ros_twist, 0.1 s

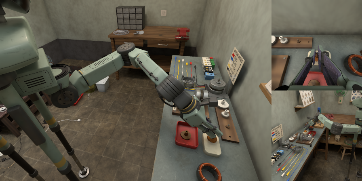R 644 -483 74, 48 -54 -69, -75 -66 0, 7. Base. Camera 243 -603 524, 41 67 -62, 84 -55 -4

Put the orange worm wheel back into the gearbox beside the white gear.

twist: {linear: {x: 0.004, y: 0.020, z: 0.090}, angular: {x: 0.00, y: 0.00, z: 0.00}}
gripper: {position: 0.000}
cmd_vel: {linear: {x: 0.000, y: 0.000}, angular: {z: 0.00}}
